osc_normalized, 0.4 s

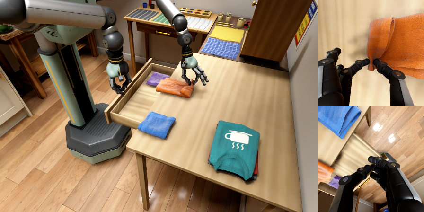R 482 -234 942, -1 0 -100, -71 -71 0, 0, tips 0 -8 144, 23 3 146, 0 6 148, -23 2 146. L 745 73 843, 34 -21 -92, -93 4 -36, 7, tips 0 15 146, 23 -77 145, 0 -10 146, -23 -78 145. Base. Camera 905 -811 1508, -27 66 -70, 92 38 1

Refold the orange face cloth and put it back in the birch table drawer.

[0.000, 0.000, 0.000, 0.000, 0.000, 0.000, 1.00, 0.000, 0.000, 0.000, 0.000, 0.000, 0.000, 0.000, 0.000, 0.000, 0.000, 0.000, 0.000, 0.011, 0.025, -0.019, 0.000, 0.000, 0.000, 1.00, 0.000, 0.000, 0.000, 0.000, 0.000, 0.000, 0.000, 0.000, 0.000, 0.000, 0.000, 0.000, 0.000, 0.000, 0.000]
